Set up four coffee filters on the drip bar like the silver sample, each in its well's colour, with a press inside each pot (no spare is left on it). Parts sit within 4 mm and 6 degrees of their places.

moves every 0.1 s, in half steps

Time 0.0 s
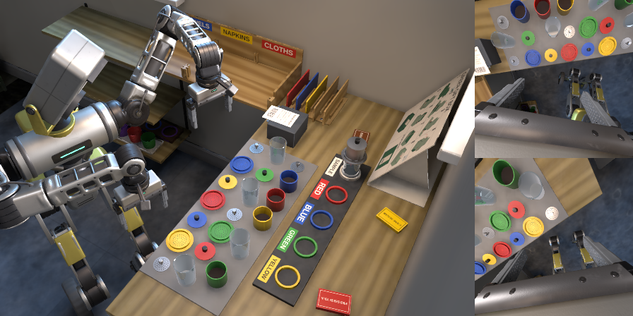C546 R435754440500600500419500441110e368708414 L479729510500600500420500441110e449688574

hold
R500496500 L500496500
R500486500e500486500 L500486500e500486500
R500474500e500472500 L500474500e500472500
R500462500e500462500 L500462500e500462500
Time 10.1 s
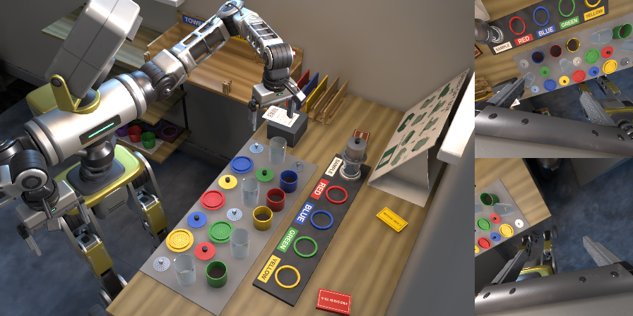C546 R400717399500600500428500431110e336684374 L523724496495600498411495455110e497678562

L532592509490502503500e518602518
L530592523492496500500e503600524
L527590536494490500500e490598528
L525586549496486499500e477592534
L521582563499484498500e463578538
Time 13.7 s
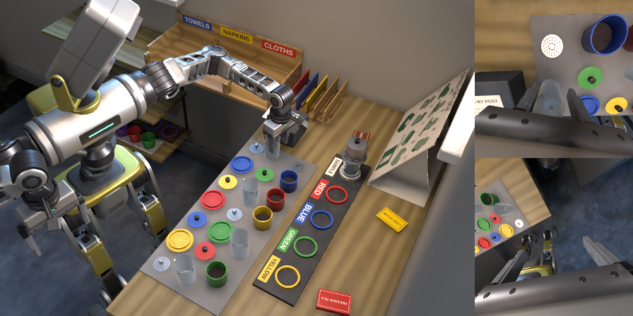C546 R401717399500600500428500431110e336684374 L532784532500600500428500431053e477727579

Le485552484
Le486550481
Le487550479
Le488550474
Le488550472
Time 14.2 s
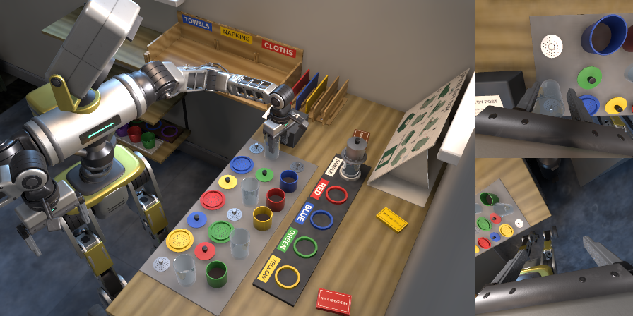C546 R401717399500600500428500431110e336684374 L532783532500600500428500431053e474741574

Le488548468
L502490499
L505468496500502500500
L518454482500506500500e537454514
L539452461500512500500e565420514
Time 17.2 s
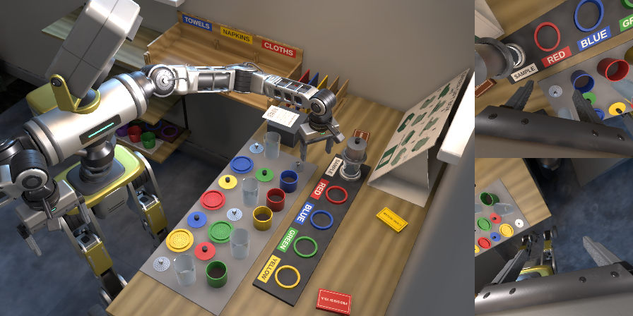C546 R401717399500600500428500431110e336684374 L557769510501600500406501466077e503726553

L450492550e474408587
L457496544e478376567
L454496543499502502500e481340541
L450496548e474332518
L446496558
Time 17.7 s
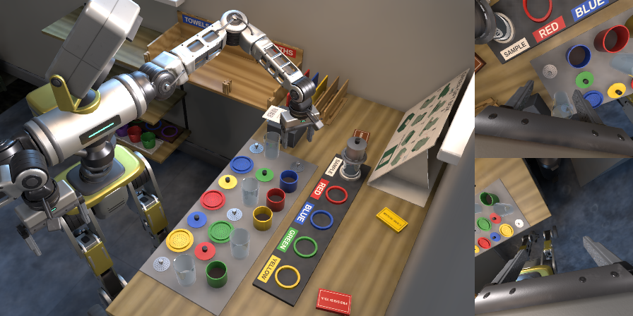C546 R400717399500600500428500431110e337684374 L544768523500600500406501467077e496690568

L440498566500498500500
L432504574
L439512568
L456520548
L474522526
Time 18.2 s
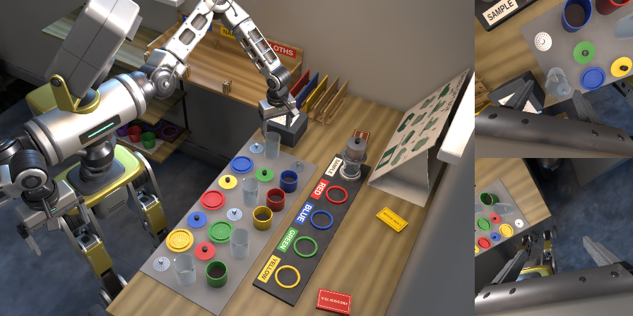C546 R400717399500600500428500431110e336684374 L529771538501600500406501466077e484670571

L491520511501500502500
L499514502
hold
hold
hold
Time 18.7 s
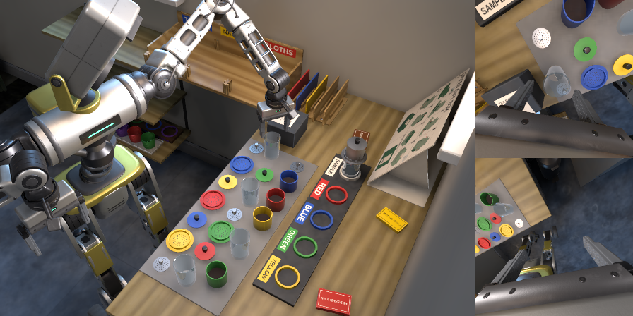C546 R401717399500600500428500431110e336684374 L528773539500600500406500466077e484671571

L496510499
L491524497
L493536498
L498542499
L500536500
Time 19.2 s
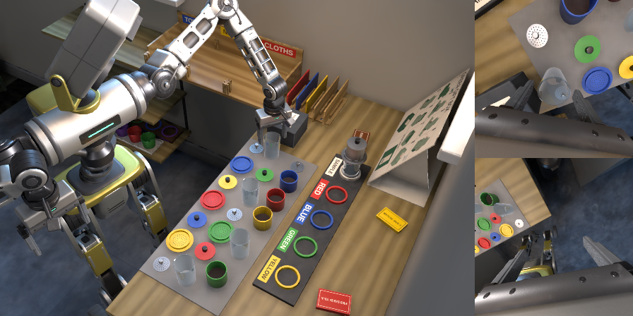C546 R401717399500600500428500431110e336684374 L527781539500600500406500466077e487674571

L500524500500500500496
L500514500
L500508500
hold
hold
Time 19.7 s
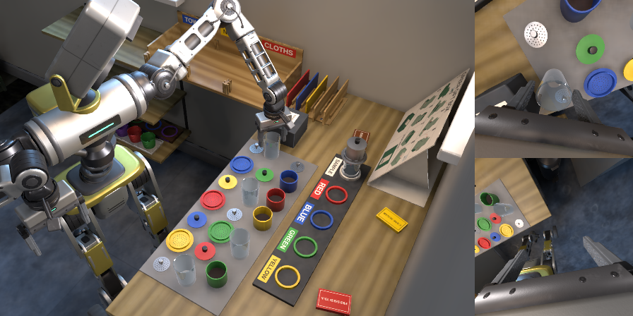C546 R401717399500600500428500431110e336684374 L527784539500600500406500466073e489677571

L500500500500500500481
hold
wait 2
L500496500500500500494
L503482497
L511466488
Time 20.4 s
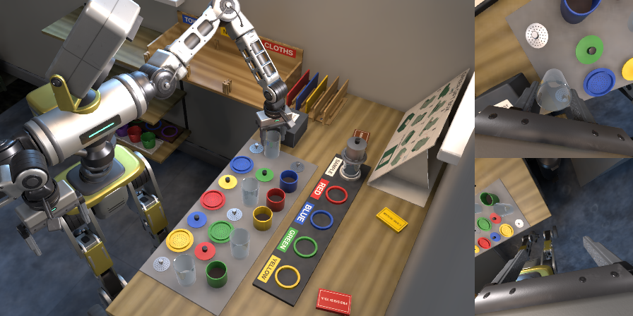C546 R401717399500600500428500431110e336684374 L528782538500600500406500466059e488676571

L529458471
L548456452
L563466438
L569476430
L570484427
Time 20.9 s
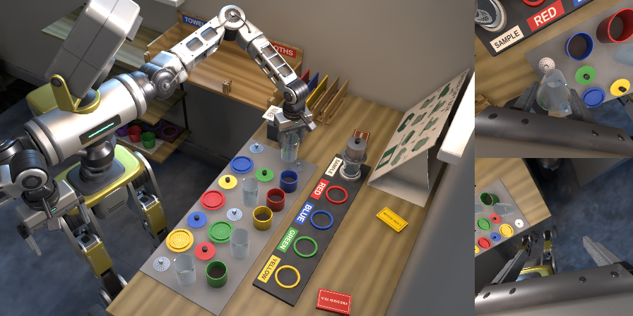C546 R401717399500600500428500431110e336684374 L543772523499600500406500466059e494687570

L569490432499500498500
L570494433e533664449
L571494431e537632414
L573494424499500498500e543584391
L573496422e544544381
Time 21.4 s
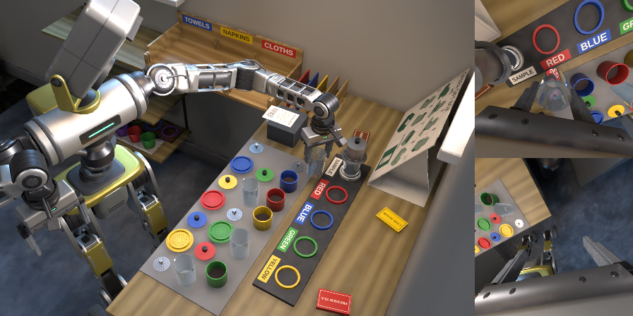C546 R401717399500600500428500431110e336684374 L562771505499600500406499466059e505723552

L573500424
L572506427
L558512443
L537516464
L521516486
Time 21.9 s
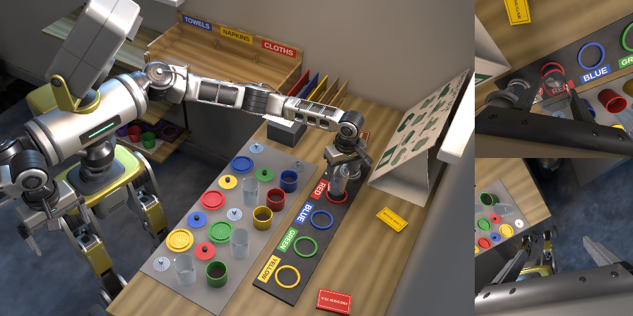C546 R401717399500600500428500431110e336684374 L576775490499600500406499466059e512724523

L510514497
L504508501
hold
hold
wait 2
L500508500
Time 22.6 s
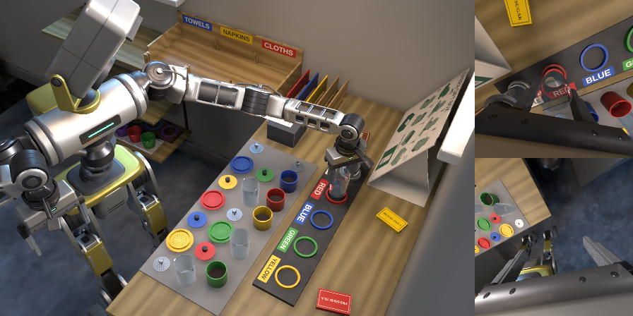C546 R401717399500600500428500431110e336684374 L577777490500600500406500466059e512724522

L501518502
L501520502
L500516500
L499514498
L500512500
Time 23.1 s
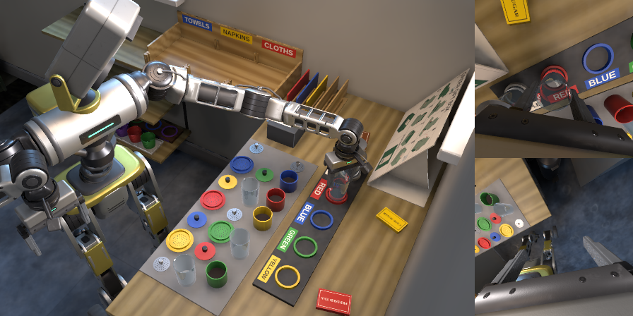C546 R401717399500600500428500431110e336684374 L577782490500600500406500466059e512725521

L500508500
L500506500500500500515
hold
hold
hold
L500496500
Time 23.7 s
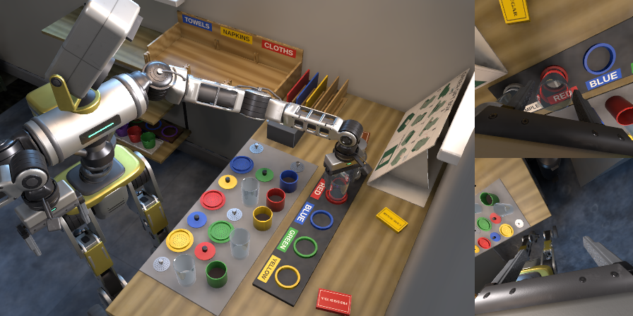C546 R401717399500600500428500431110e336684374 L577783490500600500406500466074e511726520

L500478500
L498458501500500500503
L488444501
L475438499
L449446498
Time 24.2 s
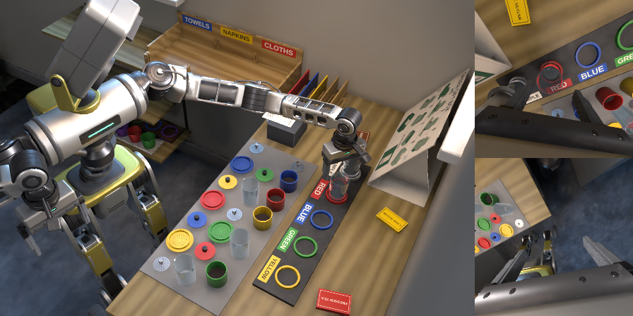C546 R401717399500600500428500431110e336684374 L573770490501600500406501466077e512724526

L424458497
L406472499e483508576
L399484497e483502570
L397494497
L397500497
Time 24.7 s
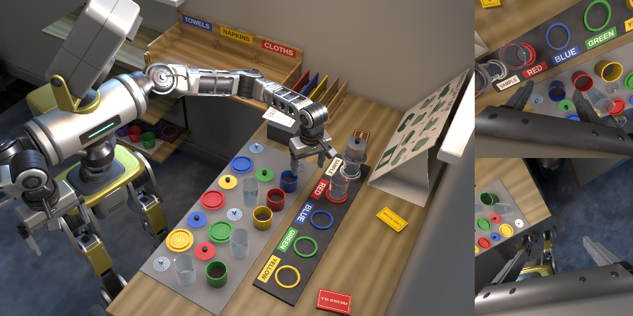C546 R401717399500600500428500431110e336684374 L547764489501600500406501466077e507726545

L396504495
L396506495
L398510495
L401512496
L403518495
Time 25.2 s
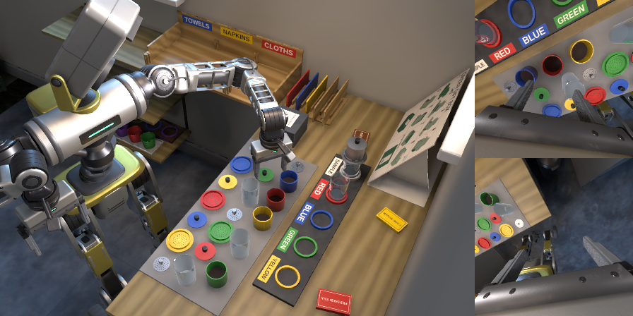C546 R401717399500600500428500431110e336684374 L520766487501600500406501466077e502723556

L409522496
L435524498
L464526498
L485524498
L496516499
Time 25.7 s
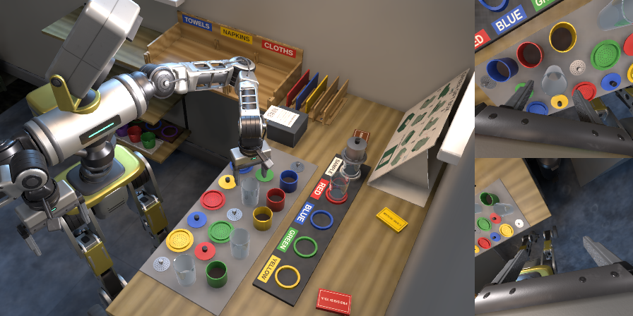C546 R401717399500600500428500431110e336684374 L507773487500600500406500466077e500724558

L500508500
hold
hold
hold
L500512500
L500528500
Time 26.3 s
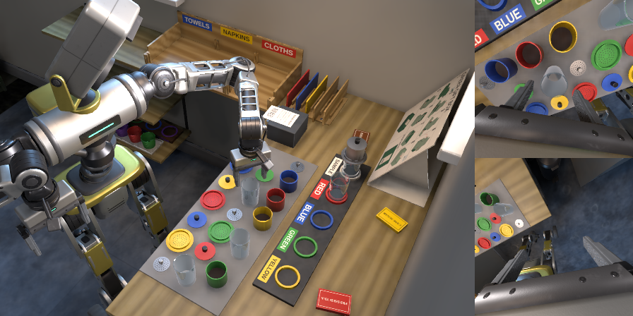C546 R400717399500600500428500431110e336684374 L507774487500600500406500466077e500725558

L500538500
L501538502
L500530500
L500520500500500500495
L500514500
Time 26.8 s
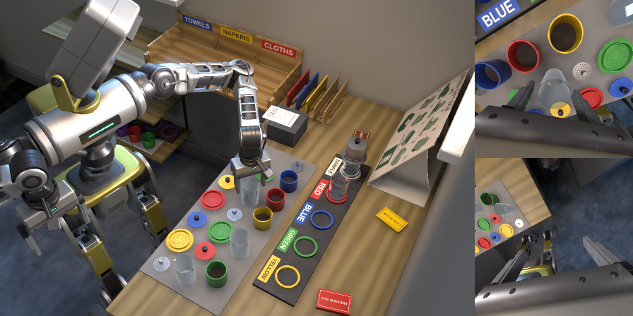C546 R401717399500600500428500431110e336684374 L507783487500600500406500466072e499727559

L500508500
hold
hold
L500500500500500500481
hold
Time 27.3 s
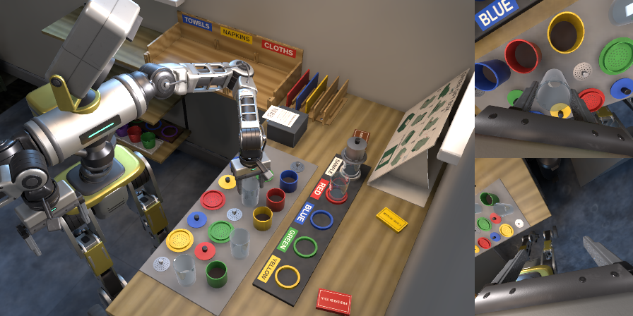C546 R401717399500600500428500431110e336684374 L507784487500600500406500466059e499728559

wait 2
L500496500
L502478499
L504454499
L515430494
L530416487
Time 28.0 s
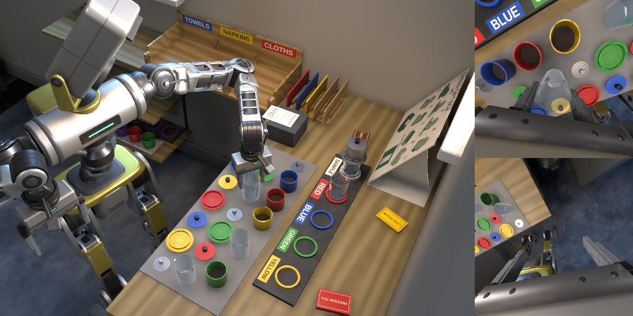C546 R400717399500600500428500431110e336684374 L509775486500600500406500466059e500725558

L548424480
L567444472e524498455
L582470465e527492450
L593488462e525496445
L595506461e520506440
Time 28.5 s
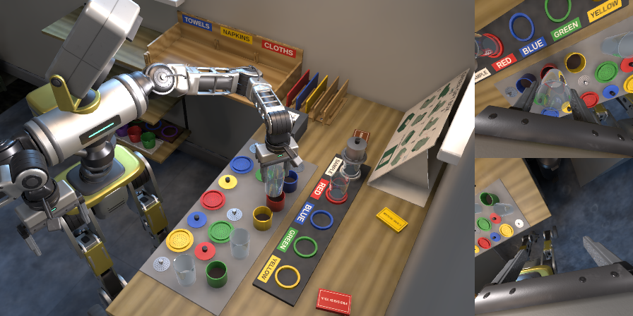C546 R401717399500600500428500431110e336684374 L528762479499600500406499466059e507725545

L595518461
L595524461
L593528462
L589534463
L582538467
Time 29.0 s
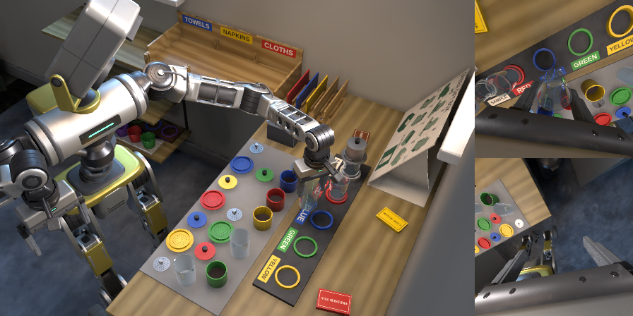C546 R401717399500600500428500431110e336684374 L553768469499600500406499466059e511727525

L558538477
L533534486
L515528495
L504518501
L500510500
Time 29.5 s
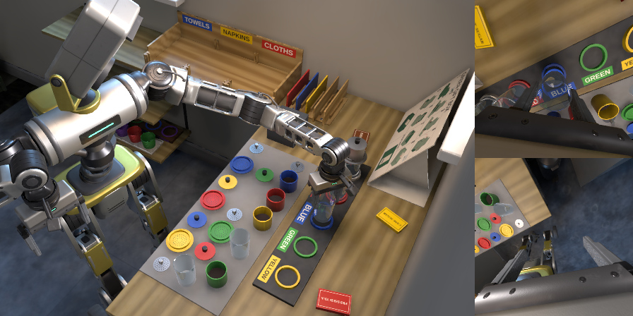C546 R401717399500600500428500431110e336684374 L562776465500600500406500466059e511727516

L500502500
hold
hold
L501508502
L501518502
L500520500
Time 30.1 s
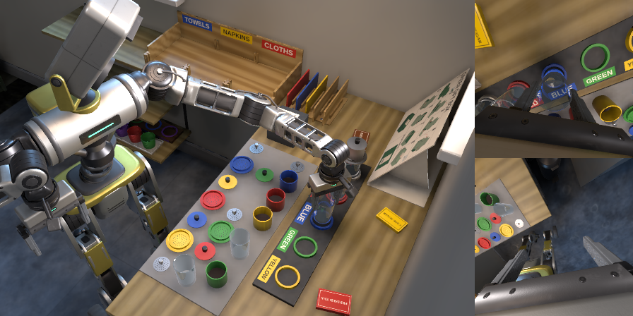C546 R401717399500600500428500431110e336684374 L562778465500600500406500466059e511728516

L500516500
L500514500
L500512500
L500508500
L500506500500500500515
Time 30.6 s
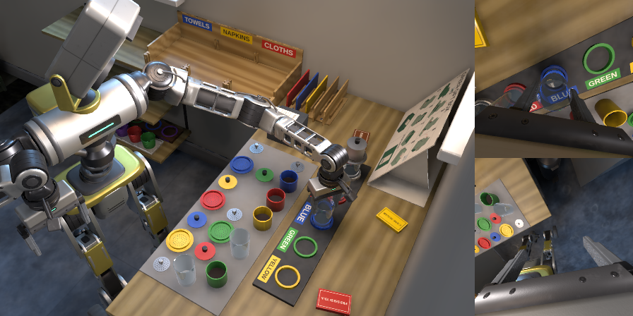C546 R401717399500600500428500431110e336684374 L562782465500600500406500466059e510729516

hold
hold
hold
L498496501
L498476501
L498452501500500500503
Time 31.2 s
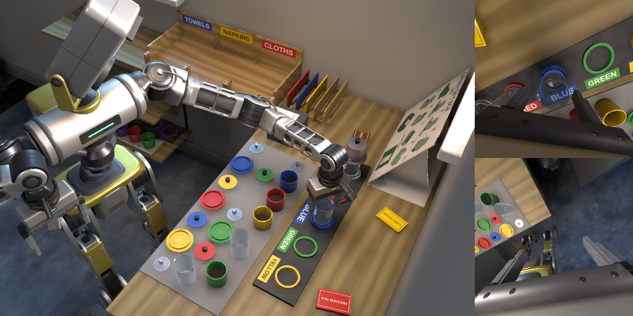C546 R401717399500600500428500431110e336684374 L562781465500600500406500466074e510729516

L486436494
L466434485
L438446474
L415462465
L403478460e496510507
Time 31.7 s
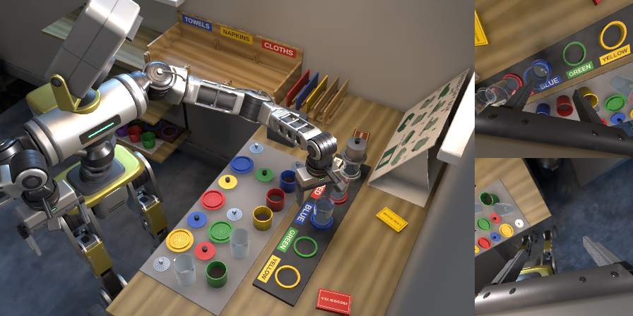C546 R401717399500600500428500431110e336684374 L549766460501600500406500466077e511727519

L398490457e501498504
L395500456e504490501
L395504456e504490493
L395508456e501496481
L395510456e498500471
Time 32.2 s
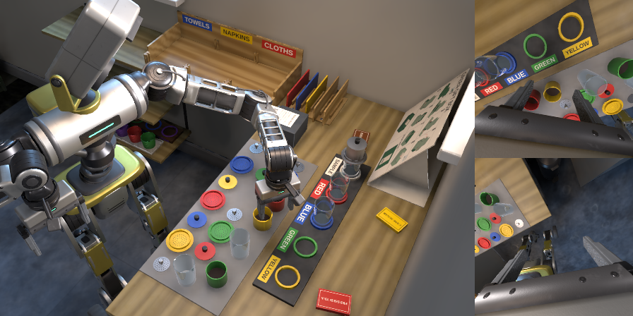C546 R401717399500600500428500431110e337684374 L521765448501600500406501466077e511726518

L396516458e496502466
L403520462e492510461
L426524470
L454528480
L479526492
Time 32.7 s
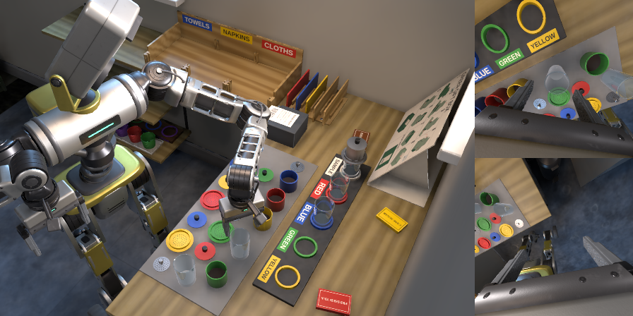C546 R400717399500600500428500431110e336684374 L499771439500600500406500466077e509729509

L493518498
L500510500
hold
hold
hold
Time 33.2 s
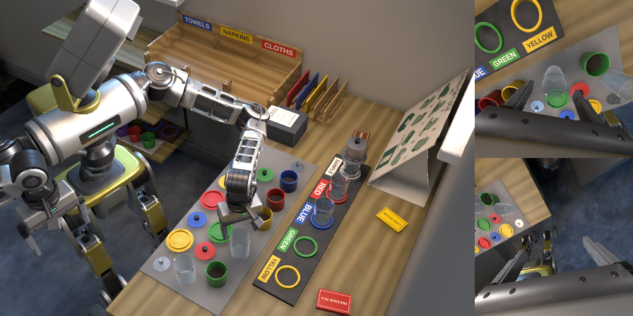C546 R401717399500600500428500431110e336684374 L499773439500600500406500466077e509730509

L500512500
L500526500
L498538501
L500540500
L500532500
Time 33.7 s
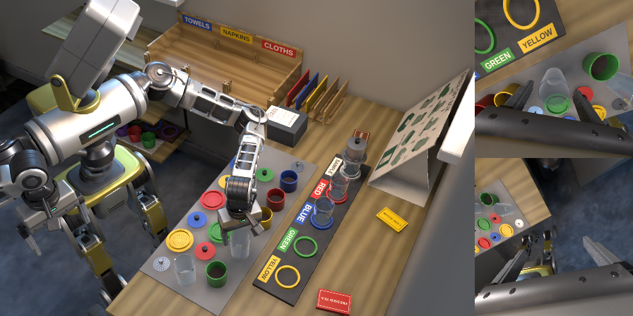C546 R401717399500600500428500431110e336684374 L499781439500600500406500466077e508733510

L500522500500500500495
L500512500
L500506500
hold
hold
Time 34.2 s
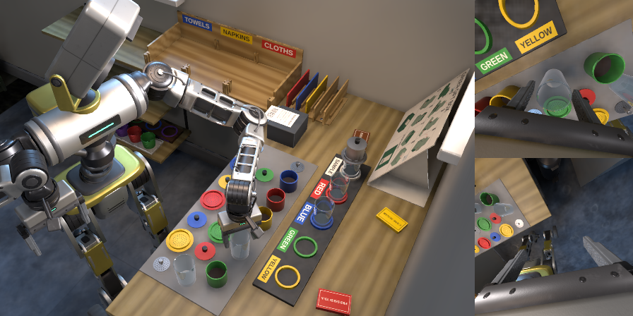C546 R401717399500600500428500431110e336684374 L499784439500600500406500466072e507734510

L500500500500500500481
hold
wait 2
L500498500
L506486500
L517470501
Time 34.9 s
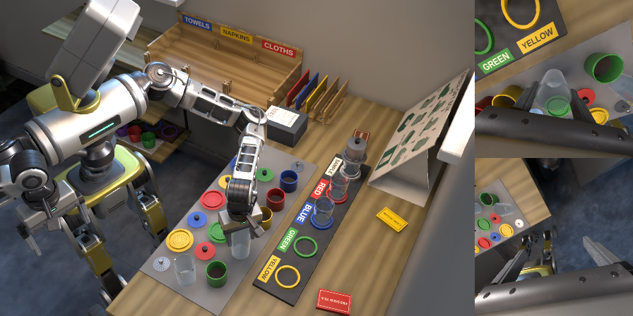C546 R401717399500600500428500431110e336684374 L499782439500600500406500466059e507734510

L544462502
L573462501
L593468504
L601474503
L605478502
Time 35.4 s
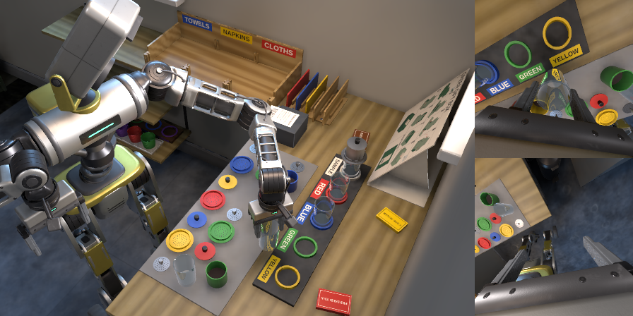C546 R401717399500600500428500431110e336684374 L522773440499600500406499466059e510728511

L605484502
L603492503
L595500503
L569510500
L540520501
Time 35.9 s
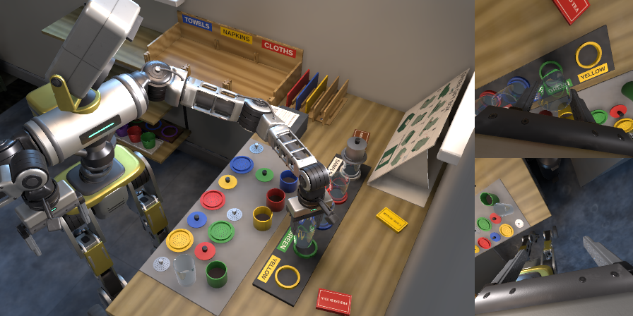C546 R401717399500600500428500431110e336684374 L545773441499600500406499466059e511722504

L516522499
L504516501
L500508500
hold
hold
hold
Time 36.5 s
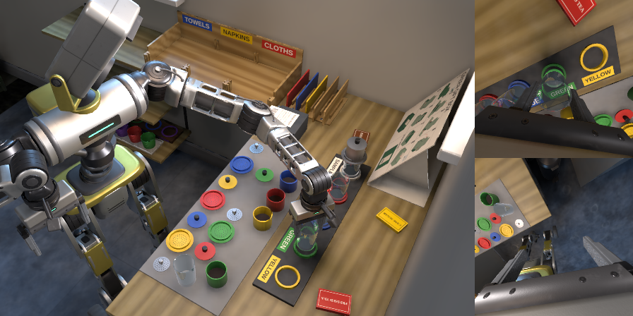C546 R401717399500600500428500431110e336684374 L547776441500600500406500466059e510723503

L500508500
L500518500
L500520500
L500516500
L500514500
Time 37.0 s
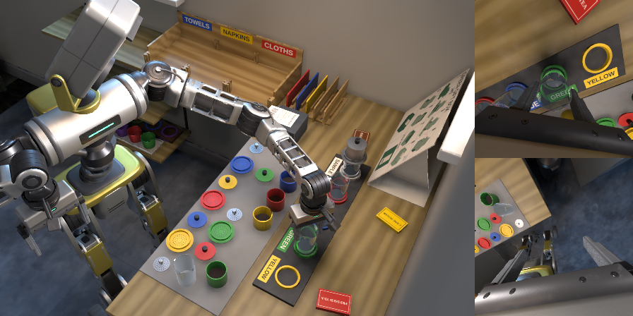C546 R401717399500600500428500431110e336684374 L547781441500600500406500466059e510725503

L500514500
L500510500
L500504500500500500515
L500502500
hold
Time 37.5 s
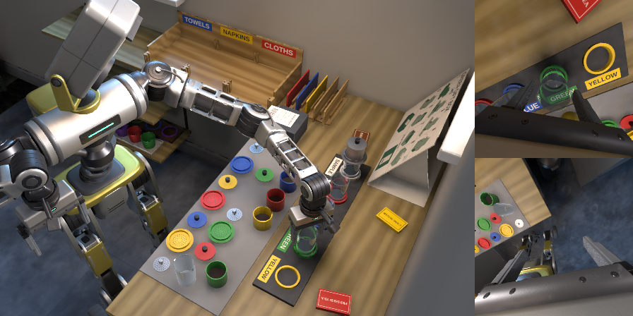C546 R401717399500600500428500431110e336684374 L547783441500600500406500466074e509726503

hold
L500496500
L500476500
L498454499500500500503e510474505
L486440496e511472507
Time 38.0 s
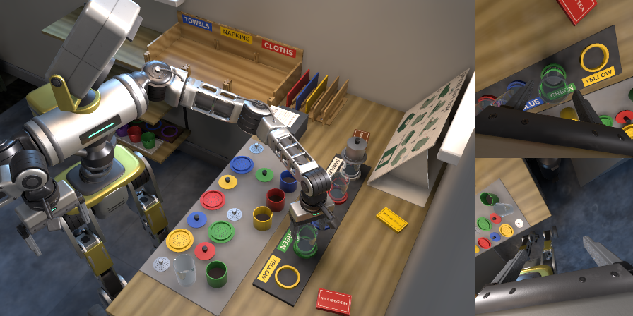C546 R401717399500600500428500431110e336684374 L546776441500600500406500466077e510723503

L471438492
L444454485
L418472478
L403488476
L396494474
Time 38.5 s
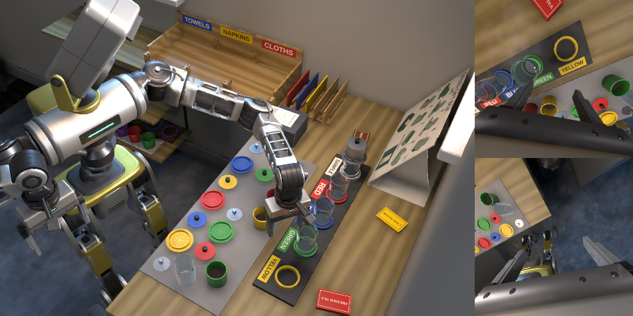C546 R400717399500600500428500431110e336684374 L527767435500600500406500466077e511722505

L394500473
L394500473
L394500473
L394498473e490500467
L394498473e491490463
